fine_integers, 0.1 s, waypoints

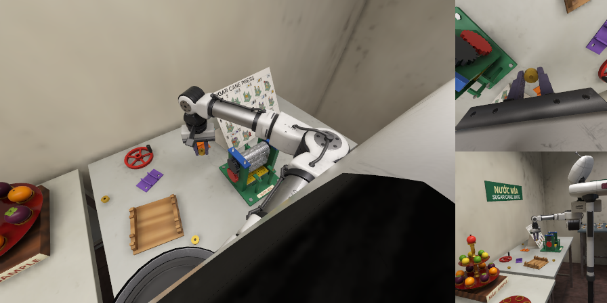R 659 -212 161, -1 0 -100, 47 88 -1, 26. Base. Head -34 49. Camera 235 -44 667, 55 -37 -75, -56 -83 0
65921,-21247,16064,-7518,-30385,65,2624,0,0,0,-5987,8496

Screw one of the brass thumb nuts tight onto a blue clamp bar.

63235,-24172,20970,-6065,-30664,56,0,21,65,6,-5983,8496
